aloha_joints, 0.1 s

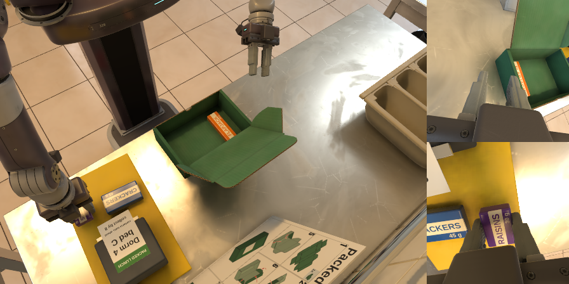R joints 25 50 27 77 0 25 -18, 456 -373 51, 1 0 -100, -11 -99 0, 39. L joints 33 23 59 101 -68 -58 18, 419 211 137, 67 -50 -55, -40 -86 30, 30. Torso joints 835. Base. Camera 789 -255 776, -36 31 -88, 60 80 4
[0.576, 0.403, 1.028, 1.755, -1.194, -1.008, 0.322, 0.31, 0.435, 0.865, 0.472, 1.352, -0.003, 0.443, -0.323, 0.42, 0.835, 0.000, 0.000, 0.000]

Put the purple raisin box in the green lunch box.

[0.576, 0.403, 1.029, 1.755, -1.194, -1.007, 0.322, 0.31, 0.418, 0.724, 0.456, 1.437, -0.007, 0.526, -0.311, 0.40, 0.835, 0.000, 0.000, 0.000]
